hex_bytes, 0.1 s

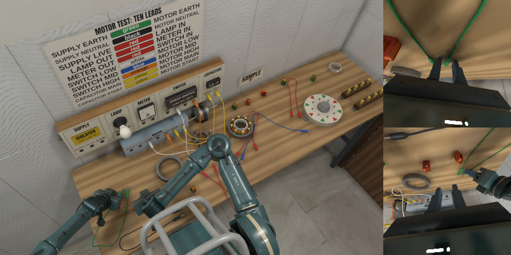R -192 1144 444, -28 82 51, -87 1 -50, 26. L -337 1270 502, 20 82 54, -93 -1 37, 26. Base. Camera 1288, -1 83 56, 100 1 0

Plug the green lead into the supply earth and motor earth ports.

800800800800800800C377F57FE81C800800800C44800800800
